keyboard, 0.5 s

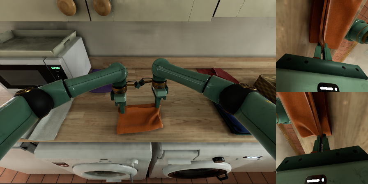R 103 494 382, 2 97 -23, -10 23 97, 5. L -80 493 347, 2 97 -23, 9 -23 -97, 7. Base. Head 0 46. Camera 1465, 0 72 70, 100 0 0

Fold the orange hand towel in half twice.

R> d1 f17 w5 k2 x4 L> d1 f17 w7 k1
